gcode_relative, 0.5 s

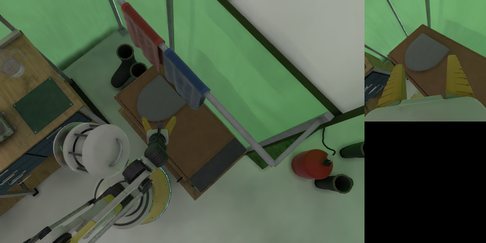R 181 377 1049, -7 70 -71, 100 10 0, 111. Camera 291 115 2287, 0 20 -98, 100 6 1

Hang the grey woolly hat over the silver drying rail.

G91 G1 X-14.9 Y55.2 Z-69.4 A0.2 B0.4 C-0.1 S111.0
